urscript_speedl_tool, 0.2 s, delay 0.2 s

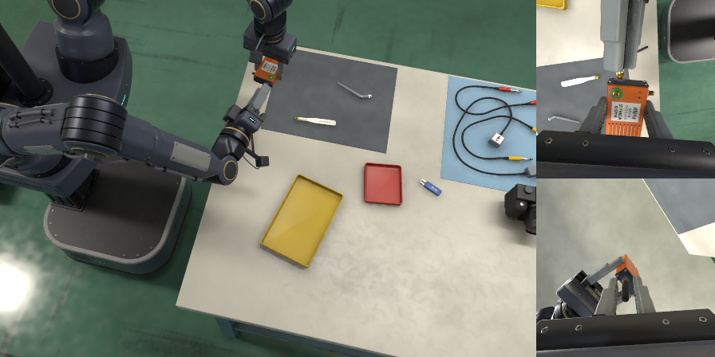R -1 955 669, 43 0 90, -46 86 21, 21. L 16 951 730, 1 100 -1, -90 1 43, 49. Camera 1133, 1 91 42, 100 -1 0

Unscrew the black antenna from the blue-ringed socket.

speedl(in_tool([0.000, 0.000, 0.000, 0.00, 0.00, 0.00]), a=5) # right
rq_move(254) # right
speedl(in_tool([0.000, 0.000, 0.000, 0.00, 0.00, 0.00]), a=5) # left
rq_move(164) # left
